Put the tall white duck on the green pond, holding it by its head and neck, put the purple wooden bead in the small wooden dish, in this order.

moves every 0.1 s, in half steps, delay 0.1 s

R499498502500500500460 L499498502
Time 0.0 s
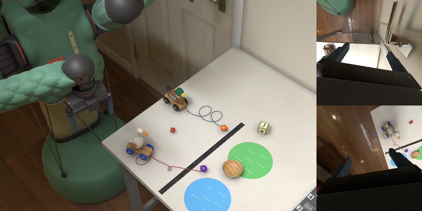C548 R430763469500600500585500552110e308727445 L526770633500600500585500552110e458699531

R508506508498496499460 L501498502
R523518517497490495460
R541536530494480493463
R559554540489472491500e555522487
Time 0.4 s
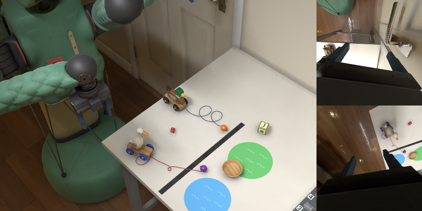C548 R435768472503600498581499559062e312729444 L526770633500600500585500553110e458699531

R568564546489468489500e565524489
R573566547488468487500e567528488
R571566549488466487500e567532488
R569566550488466487500e570536489
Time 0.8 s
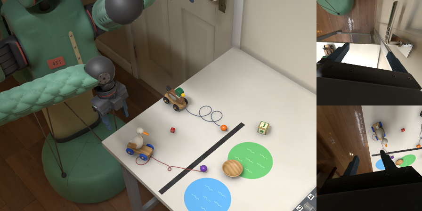C548 R450782481513599491564499576062e326733442 L526770633500600500585500552110e458699531

R561560543490470486500e559538490
R548548533491476490500e548530493
R528528519494486493500
R514516513497492495500
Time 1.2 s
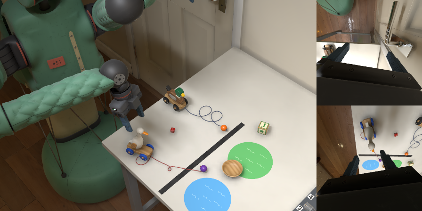C548 R461793488521597488550500587062e336737442 L526770633500600500585500552110e458699531

R506506507
hold
hold
hold
R498498501500498500500
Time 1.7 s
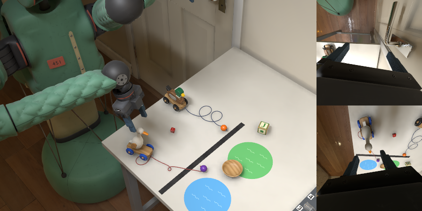C548 R462794489523597487549500587062e336738441 L526770633500600500585500553110e458699531

R498502501
R498516501
R499532502
R499544502
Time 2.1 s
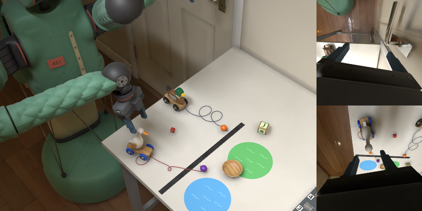C548 R462798489523597488548500588062e337740441 L526770633500600500585500553110e458699531

R500546500
R500540500
R498528501
R499518502
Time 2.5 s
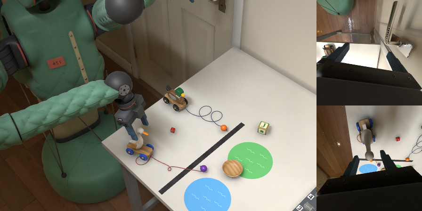C548 R462807489523597488548500588062e338745439 L526770633500600500585500552110e458699531

R499510502
Re504506499
hold
hold
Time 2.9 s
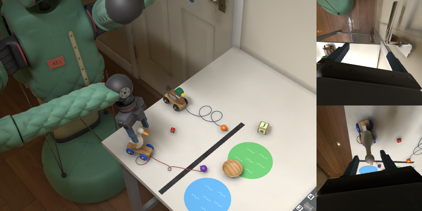C548 R462808489523597488548500588062e338745439 L526770633500600500585500553110e458699531

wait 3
R497496503
R497494503
hold
hold
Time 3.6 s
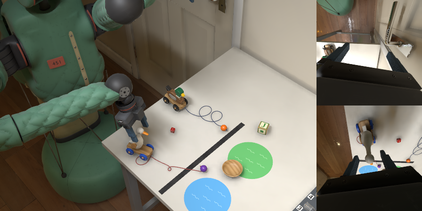C548 R462808489523597488548500588062e338745439 L526770633500600500585500553110e458699531

R498498501500498500460
R498498501500498500460
R499498502500500500460
R499496502500500500460
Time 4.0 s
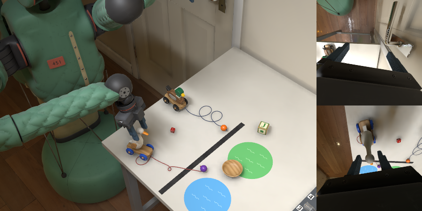C548 R462808489523597488547500588026e338745439 L526770633500600500585500553110e458699531

R499496502500500500474
hold
hold
R500486500
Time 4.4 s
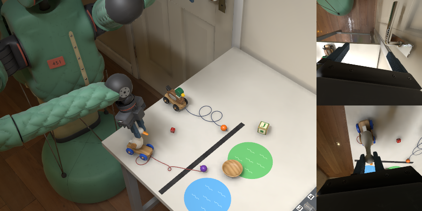C548 R462808489523597488547500588024e338745439 L526770633500600500585500553110e458699531

R506468500
R524450498500502500500
R548438495500504500500e543474515
R575448492500506500500
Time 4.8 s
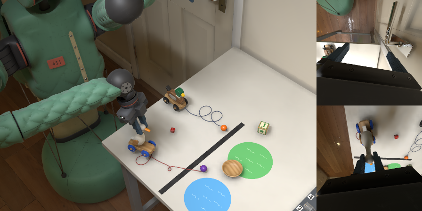C548 R467799488522597488549500587024e342741441 L526770633500600500585500553110e458699531

R591468490498508499500
R600486487499508498500 L499498502
R602492487499506498500
R602496487500506500500e592510527
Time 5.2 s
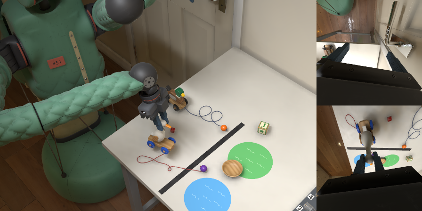C548 R488795485522597487553500585024e359740446 L526770633500600500585500552110e458699531

R602496487498508499500e596508532
R602494487498508499500e592512535
R602494487499508498500e595516538
R600496485499508498500
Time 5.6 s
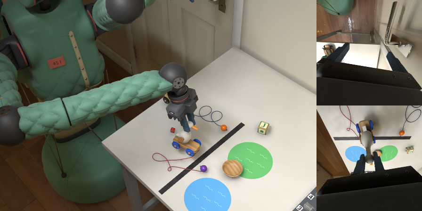C548 R510795482520597485558500582024e378740453 L526770634500600500585500553110e458699531

R602496485499506498500
R602498487499506498500
R602496487499508498500
R600496485498508499500
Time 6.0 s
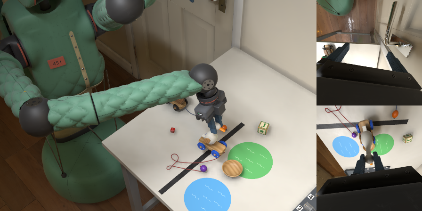C548 R533795479520597485562500579024e397743463 L526770634500600500585500552110e458699531

R602496487498508499500
R598504488499506498500
R590516488499506498500
R570526489
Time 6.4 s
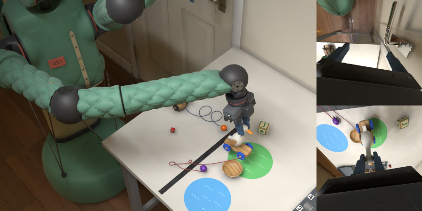C548 R554797476519597484566500575024e417749479 L526770634500600500585500552110e457698531

R545528492498502499500
R521524494
R508516498
R500506500
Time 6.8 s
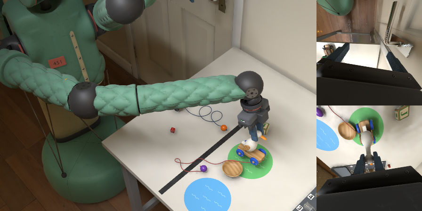C548 R561802475519597483566500575024e423753484 L526770634500600500585500553110e457698531

R498502501
L498498501
hold
hold
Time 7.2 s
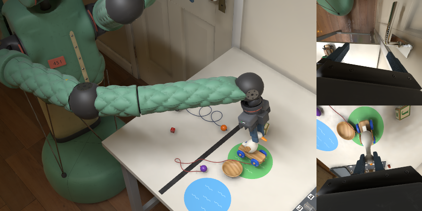C548 R562803475519597483566500575024e424754484 L526770634500600500585500553110e457699531

hold
R496494501
R494494500
hold
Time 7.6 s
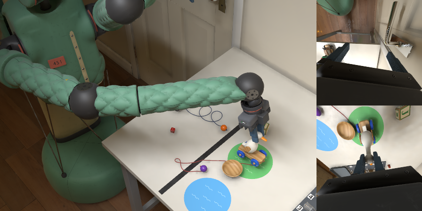C548 R561803475519597483566500575024e424754484 L526770633500600500585500552110e457699531

hold
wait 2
R497504503
R499512504
R499516504
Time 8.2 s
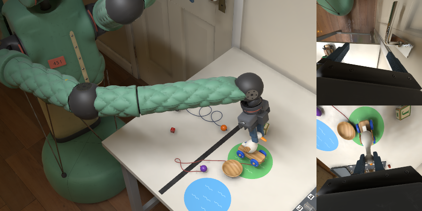C548 R561804475519597483566500575024e424754484 L526770634500600500585500552110e457699531

R499514504
R499510504
R497504503
R497498503
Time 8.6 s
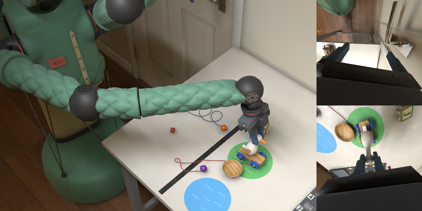C548 R562808476519597483566500575024e424756484 L526770633500600500585500553110e457699531

R496496501
hold
hold
R496496501500500500528
hold
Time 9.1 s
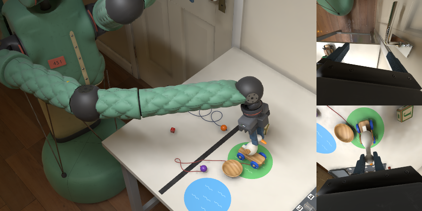C548 R562808476519597483566500575024e424756484 L526770634500600500585500553110e457699531

hold
hold
hold
hold
R496486501
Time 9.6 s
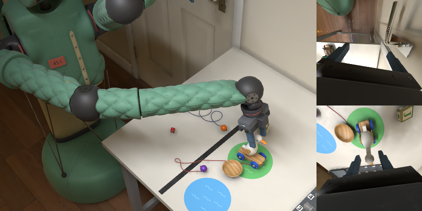C548 R562808476519597483566500575052e424756484 L526770633500600500585500553110e457699531

R495468503
R482448503
R460440498
R437456490500498500500
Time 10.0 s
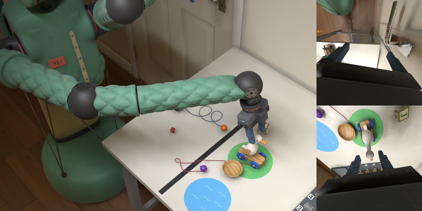C548 R558799476519597483566500575052e420751482 L526770634500600500585500552110e457699531

R420504487
R412542482502496499500
R413558484502496499500e432522431
R413560484501496502500
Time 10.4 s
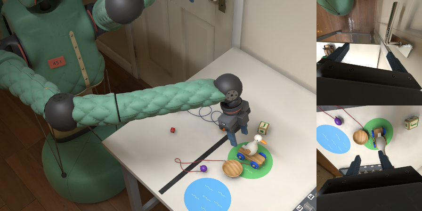C548 R541805472520596483564500577052e404750466 L526770633500600500585500553110e457699531

R413560486501496502500
R415560486500496500500
R417558485502496499500
R428552486
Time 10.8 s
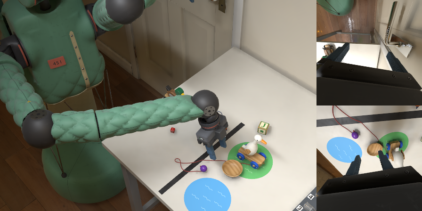C548 R524818469521596484562500578052e388754454 L526770634500600500585500552110e457699531

R445540490501498502500
R464526495
R479514499
R489504499
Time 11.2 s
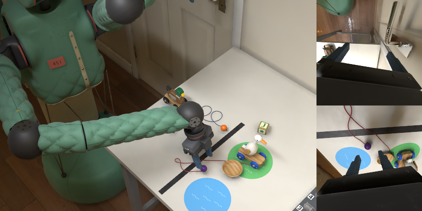C548 R516825468520597484561500579052e382756450 L526770634500600500585500553110e458699531

hold
hold
hold
hold
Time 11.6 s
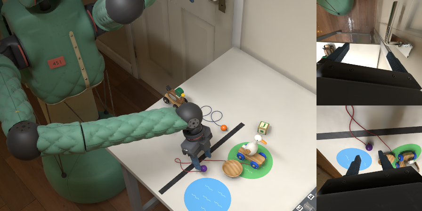C548 R515825468520597484561500579052e381756450 L526770633500600500585500552110e458699531

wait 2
R499498502
R501498504
hold
R498496501
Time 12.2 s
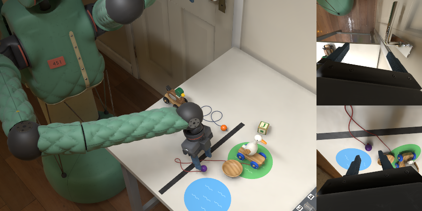C548 R516825468520597484561500579052e382757450 L526770634500600500585500553110e458699531

hold
R496500499
R498518501
R500536500
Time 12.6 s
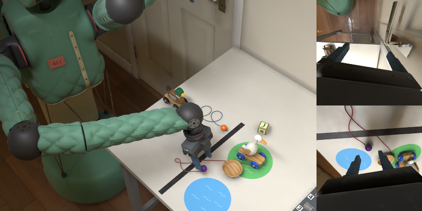C548 R516827468520597484561500579052e382757450 L526770634500600500585500553110e458699531

R500546500
R499542498
R498528499
R498516501
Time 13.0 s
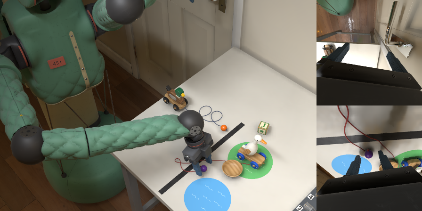C548 R516836468520597484561500579052e383762450 L526770633500600500585500552110e458699531

R496506501
hold
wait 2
R498496501500500500460
R498496501500500500460
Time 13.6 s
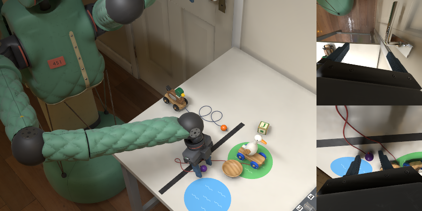C548 R516837468520597484561500579052e383763449 L526770634500600500585500553110e458699531

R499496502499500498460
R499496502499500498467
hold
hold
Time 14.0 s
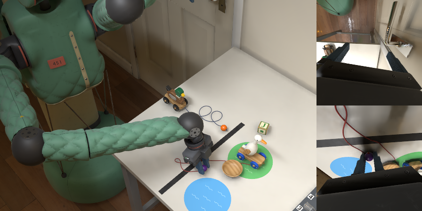C548 R516837468521597484561500579023e383763449 L526770633500600500585500553110e458699531

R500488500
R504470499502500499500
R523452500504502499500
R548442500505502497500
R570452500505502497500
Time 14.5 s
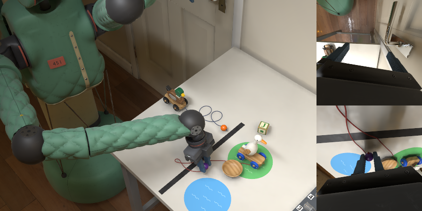C548 R520830467521597486562498578024e387761452 L526770634500600500585500553110e458699531

R586476497505504497500
R582500498
R560514498501502496500
R537516498501502496500
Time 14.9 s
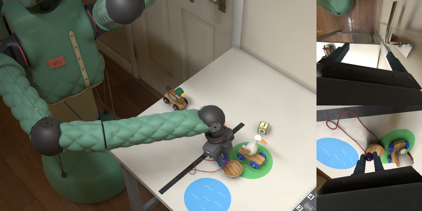C548 R537827467522597489563495577023e400764460 L527770633500600500585500552110e457699531

R518510499
R506504500
hold
hold
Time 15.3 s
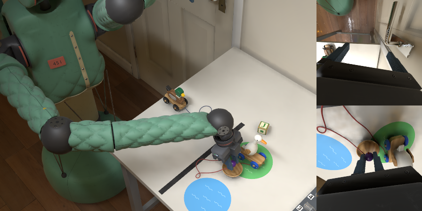C548 R541830466523597489564493577023e402766461 L526770634500600500585500553110e457698531

hold
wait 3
R496496499
R495496497
hold
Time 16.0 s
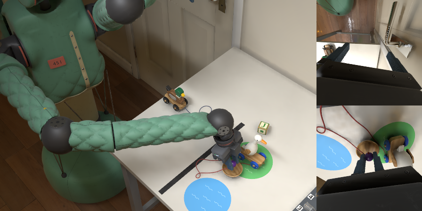C548 R541830466523597489564493577023e402766461 L526770634500600500585500552110e457699531

hold
hold
R497506503
R496516501
R498520501
